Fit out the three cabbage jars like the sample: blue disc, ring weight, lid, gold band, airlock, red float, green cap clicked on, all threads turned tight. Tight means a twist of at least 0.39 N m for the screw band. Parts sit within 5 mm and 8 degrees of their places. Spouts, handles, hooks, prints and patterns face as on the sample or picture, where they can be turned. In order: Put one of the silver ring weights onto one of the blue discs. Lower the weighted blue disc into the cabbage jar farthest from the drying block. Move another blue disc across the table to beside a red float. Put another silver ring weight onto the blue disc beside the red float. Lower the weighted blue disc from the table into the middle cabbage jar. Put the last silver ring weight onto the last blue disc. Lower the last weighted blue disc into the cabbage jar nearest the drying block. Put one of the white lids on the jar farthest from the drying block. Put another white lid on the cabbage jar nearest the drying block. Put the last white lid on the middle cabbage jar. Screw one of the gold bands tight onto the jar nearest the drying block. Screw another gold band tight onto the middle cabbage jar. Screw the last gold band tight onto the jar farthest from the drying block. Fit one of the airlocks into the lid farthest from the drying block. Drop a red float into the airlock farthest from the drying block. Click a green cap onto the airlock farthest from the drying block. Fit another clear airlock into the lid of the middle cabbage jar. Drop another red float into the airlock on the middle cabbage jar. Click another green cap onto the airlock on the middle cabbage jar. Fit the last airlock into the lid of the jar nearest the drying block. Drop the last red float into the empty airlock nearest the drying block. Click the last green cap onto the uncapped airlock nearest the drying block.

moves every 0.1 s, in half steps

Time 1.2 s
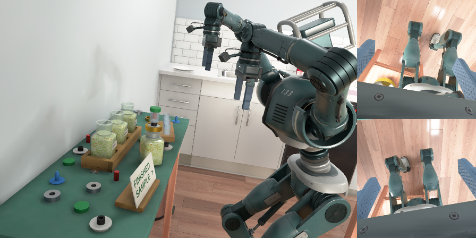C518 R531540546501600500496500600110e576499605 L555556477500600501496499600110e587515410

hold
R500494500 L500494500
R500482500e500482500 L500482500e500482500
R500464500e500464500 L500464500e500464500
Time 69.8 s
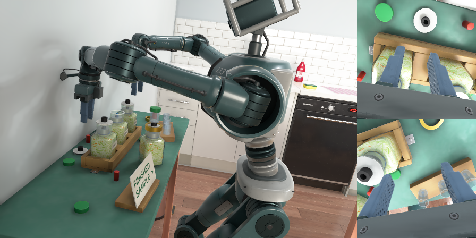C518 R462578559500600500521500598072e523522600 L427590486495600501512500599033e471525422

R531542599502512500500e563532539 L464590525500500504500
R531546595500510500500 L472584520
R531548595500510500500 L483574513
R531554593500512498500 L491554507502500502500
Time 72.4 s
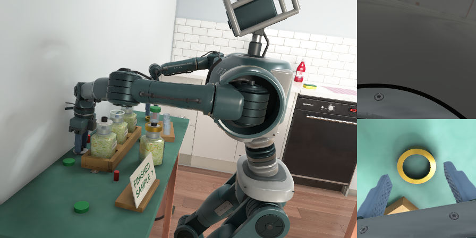C518 R476612602500600499538500593074e548539612 L422619490492600501513500599033e470544432

hold
hold
hold
L498500500500500500493
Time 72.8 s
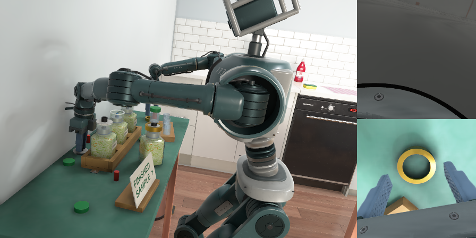C518 R476612602500600499538500593074e548539612 L422619490492600501513500599019e470544432

hold
L500500500
hold
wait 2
L500490500
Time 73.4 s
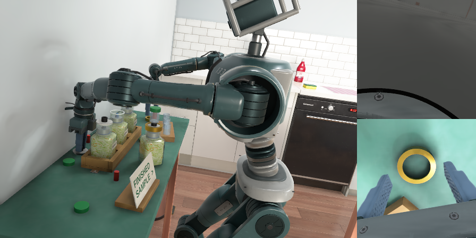C518 R476612602500600499538500593074e548539612 L422619490492600501513500599018e470544432

L500476500
L500452500
L500432500
L502412502
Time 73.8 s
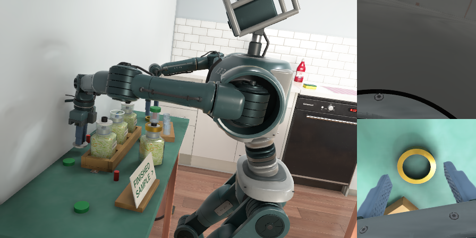C518 R476612602500600499538500593074e548539612 L422610490492600501513500599018e470539431

L510404505
L523402512e506440496
L537408521e510438501
L552418530
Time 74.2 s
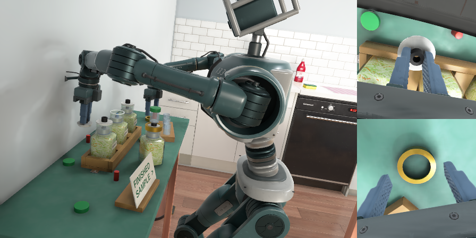C518 R476612602500600499537500593074e548539612 L426590493492600501513500599018e471527429

L562428535
L569438539
L573446542
L573462542
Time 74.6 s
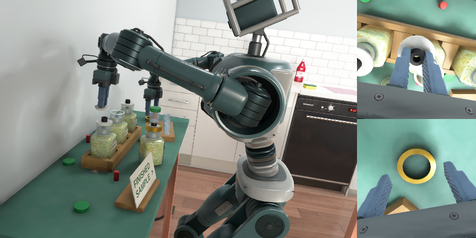C518 R476612602500600499538500593074e548539612 L440576501492600501513500599018e474518431

L565478537
L544498525
L525510514
L508512505
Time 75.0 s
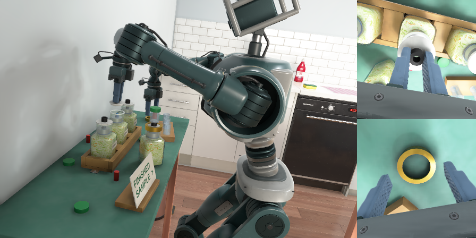C518 R476612602500600499537500593074e548539612 L450574506492600501512500599018e475515434

hold
hold
hold
L500510500
L502522500
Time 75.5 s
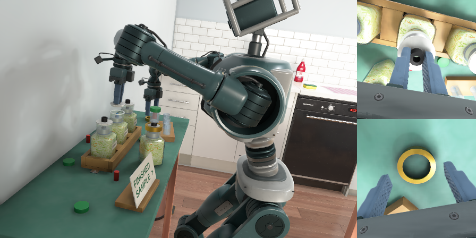C518 R476612602500600499537500593074e548539612 L450576507492600501513500599018e475516434

L502528500
L500528500
L500524498
L500520498
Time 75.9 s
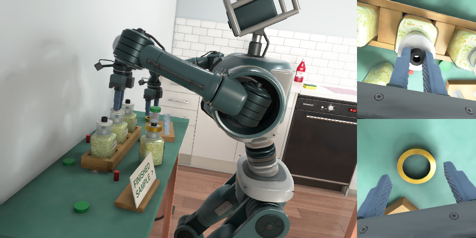C518 R476612602500600499538500593074e548539612 L450581507492600501513500599018e474519434

L500510500
hold
hold
L500500500500500500510
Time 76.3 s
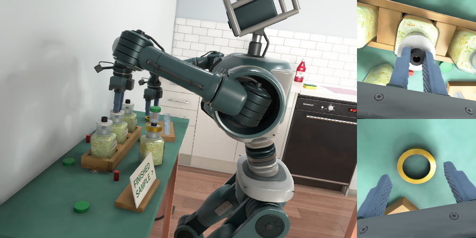C518 R476612602500600499538500593074e548539612 L450583507492600501513500599018e474519434

L500500500500500500509
hold
hold
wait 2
R500510500 L500488500
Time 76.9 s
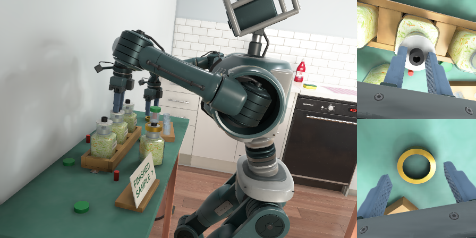C518 R476612602500600499538500593074e548539612 L450583507492600501513500599027e474519434

R500522500 L500476498
R500536500502500500500e490500497 L500460494
R500540500e488496497 L501454482500500500503
R500532500e490502499 L504458452500500498500
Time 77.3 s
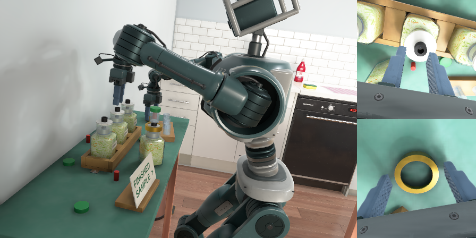C518 R476619602500600500537500593074e546539611 L451574504492600501513500599030e474516432

R500518500500500500480e498506500 L508470424
Re500504500 L509484402
L512492397500500498500
L510498394498500496500e514494399
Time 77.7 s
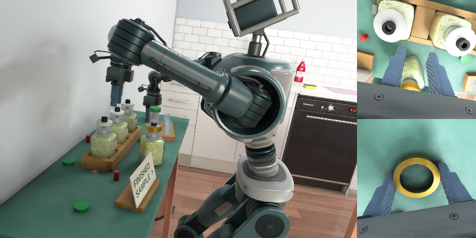C518 R476621602500600500537500593059e546540611 L453571484494600502513499599030e475513413

L510502392498500496500e520498401
R500502500500500500492 L510508392498500496500e526506402
L512512393e529514404
L510512394498500496500e535516406
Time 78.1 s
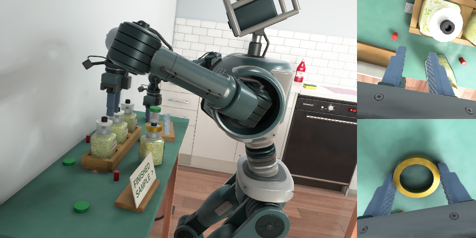C518 R476621602500600500537500593059e546540611 L455573462496600501513499599030e480514392

L510514396e539520409
L510518396e545524413
L512522397498500496500e551528416
L512526397e554532422
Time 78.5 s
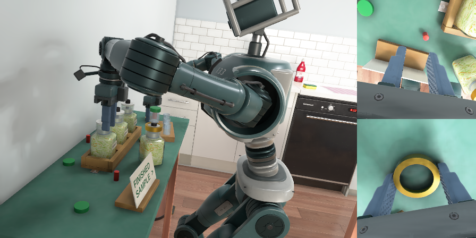C518 R476621602500600500537500593059e546540611 L458577440498600501513499599030e490519374

L510530400e556536428
L509536410498500498500e553532440
L508540426
R500500500 L504534454500498498500
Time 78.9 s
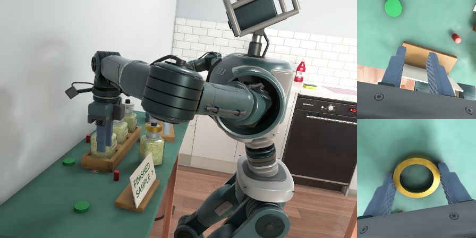C518 R476621602500600500537500593059e546540611 L460584422499600501512500599030e501526361

L502526478
L501514492
hold
hold
hold
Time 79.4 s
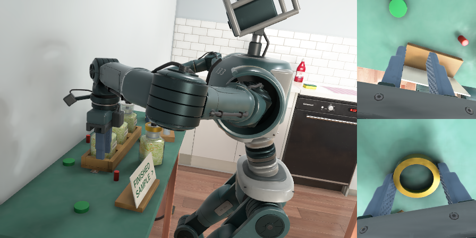C518 R476621602500600500537500593059e546540611 L460587421500600501512499599030e503528359

R500486500
R500470496500498500500
R494446479500492500500
R487430461500486500500
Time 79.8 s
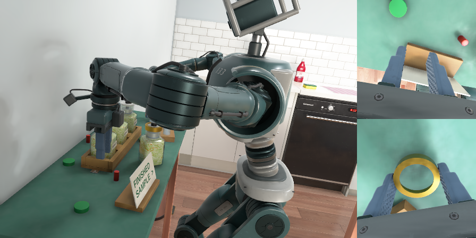C518 R475613599500600500534500594059e547539611 L460587421500600501512499599030e503528359

R481422438500480500500
R476422424500474500500e471470492
R472424414500470498500
R473428412500468498500
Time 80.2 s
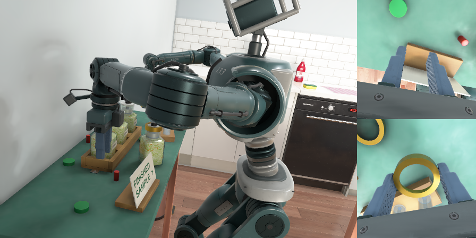C518 R470597583500600501516499599059e541533610 L460587421500600501512499599030e503528359

R471434410498468500500
R471436408498468500500
R469438405500468500500
R469442403500466500500e435460461
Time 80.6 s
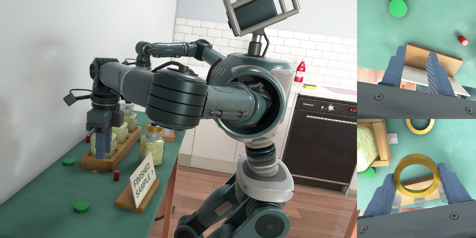C518 R464584564500600501492499600059e529527605 L460587421500600501512499599030e503528359

R469446401498466500500e435458455
R469450401498466500500
R469460405500468500500
R471474414500470500500
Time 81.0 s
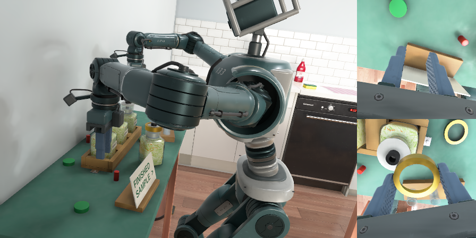C518 R458574544501600501468500595059e516520594 L460587421500600501512499599030e503528359

R481496438500478500500
R491512465498488502500
R497512488498496502500
hold
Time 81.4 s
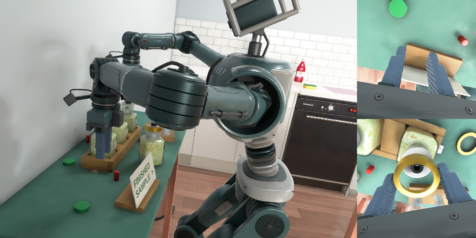C518 R456575537500600500461500592059e510519590 L460587421500600501512499599030e503528359

hold
R498510500
R498518502
R498528502
R498532500502500500500e494508498
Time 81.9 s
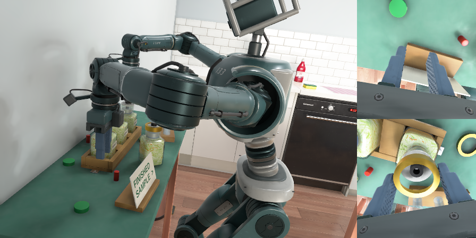C518 R456579537500600500461500592059e510521590 L460587421500600501512499599030e503528359

R498532500e496504498
R500526500
R500520500
R500516500500506500500
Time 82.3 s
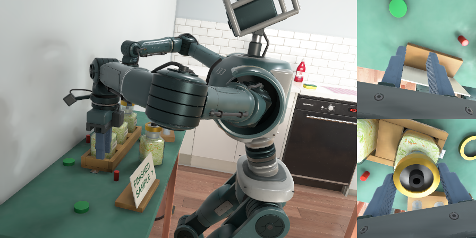C518 R455584537500600501461499592059e509522589 L460587421500600501512499599030e503528359

R500510500500544500500
R500506500500586500500
R500506502500608500500e502490498
R500506502500612500500
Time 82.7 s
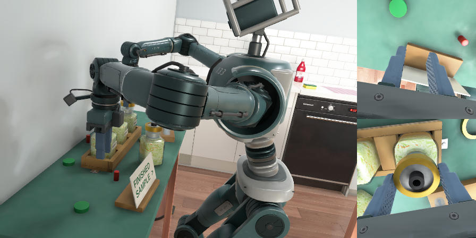C518 R455585537500600500509500600059e509521589 L460587421500600501512499599030e503528359

R500506500500614500500
R500506500500614500500e500488496
R500506500500614500500
R500506500500614502500
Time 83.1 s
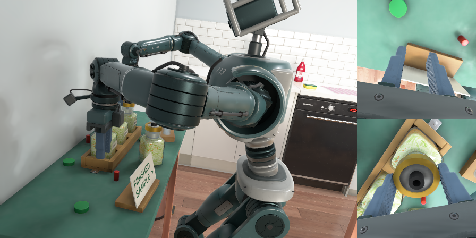C518 R455585537501600500578499563059e509519588 L460587421500600501512499599030e503528359

R500506500500614502500e502488496
R500506500500614500500
R498506500500614502500
R498506500500614502500e500486494
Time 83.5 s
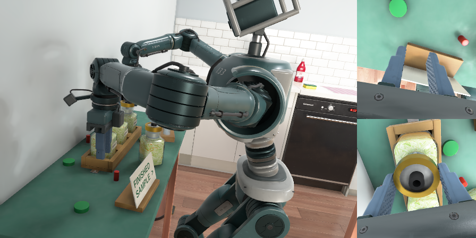C518 R456585537501600500599499487059e510516588 L460587421500600501512499599030e503528359

R498506500500614502500
R498506500500614502500e501480490
R498506500500614502500
R498504500500614502500
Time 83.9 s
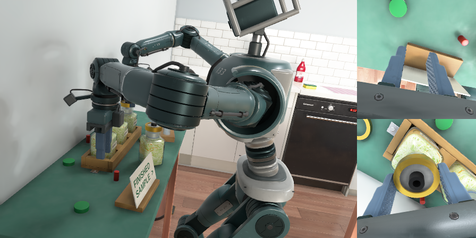C518 R456585537501600500559500420059e510513586 L460587421500600501512499599030e503528359

R498504500500614502500
R498504500502614502500e501480488
R498504500502612500500e499488492
R498504502500614500500
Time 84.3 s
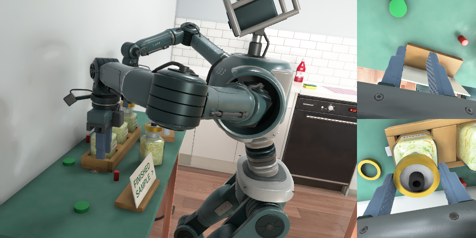C518 R456586537501600500484500401059e510510585 L460587421500600501512499599030e503528359

R498504502500614502500
R498504502502614500500e498504500
R498504502502614500500
R498504502500614500500e498504500
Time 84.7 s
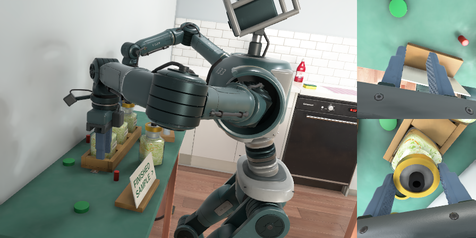C518 R456586537500600500417500443059e510510584 L460587421500600501512499599030e503528359

R498504502500614500500e498506502
R498504502500614500500
R498504502500614500500
R500504502500606500500
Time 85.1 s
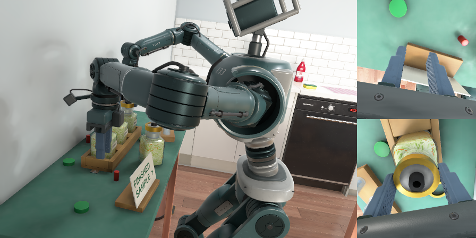C518 R455586537500600500402500520059e510509584 L460587421500600501512499599030e503528359

R500504502500570500500
hold
R500504502500506500500
hold
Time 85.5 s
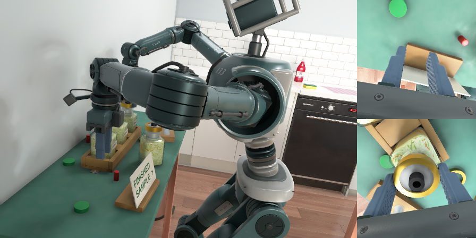C518 R455586537500600500413500548059e510508583 L460587421500600501512499599030e503528359

R500504502500502500511
hold
hold
hold
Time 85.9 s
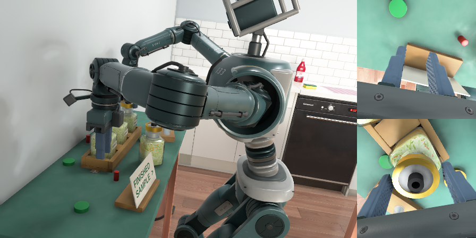C518 R455586537500600500413500549070e510508583 L460587421500600501512499599030e503528359

R500498500500492500500
R500500500500454500500
R500500500500414500500
R500500500500392500500
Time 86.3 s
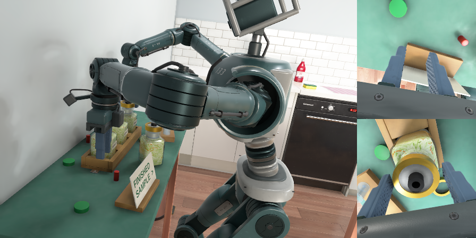C518 R455586537500600500401500510070e510510584 L460587421500600501512499599030e503528359

R500500500500386500500
R500500500500386500500
R500500500502386500500e498512504
R500500500502386500500
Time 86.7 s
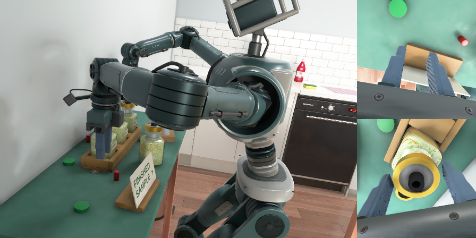C518 R455586537500600501424501434070e510514586 L460587421500600501512499599030e503528359

R500500500500386500500
R500500500500386500500
R500502500500386500500e498512504
R500500498500386498500
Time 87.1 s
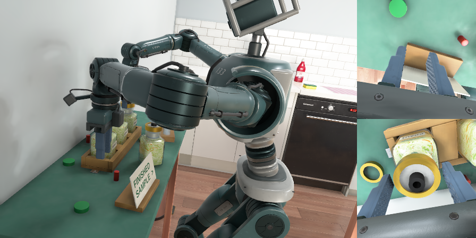C518 R455586537500600500496500400070e509517588 L460587421500600501512499599030e503528359

R500500500500386498500
R500500502500386500500
R500500500500386500500e500510504
R500500500500388500500
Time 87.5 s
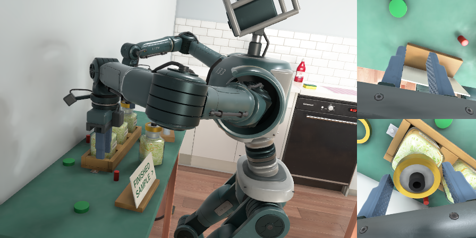C518 R455586537500600501570500429070e509520589 L460587421500600501512499599030e503528359

R500500500500386500500
R500502500500386500500
R500502500500386500500e498510502
R500500500500386500500
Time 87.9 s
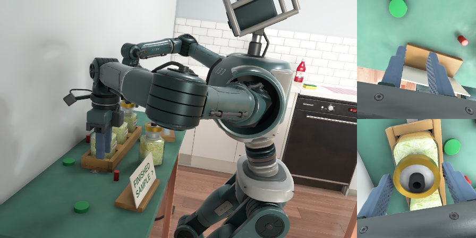C518 R455586537500600500600500502070e509522590 L460587421500600501512499599030e503528359

R500500500500386498500
R500500500500386498500e498506500
R498500500500386500500
R500500500500386500500
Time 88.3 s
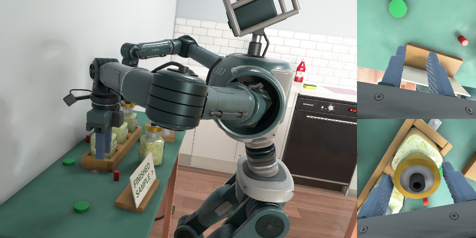C518 R455586537500600500567500575070e509524590 L460587421500600501512499599030e503528359

R502500500500386500500
R500500500500386500500e500506502
R500500500500386500500
R500500500500386500500
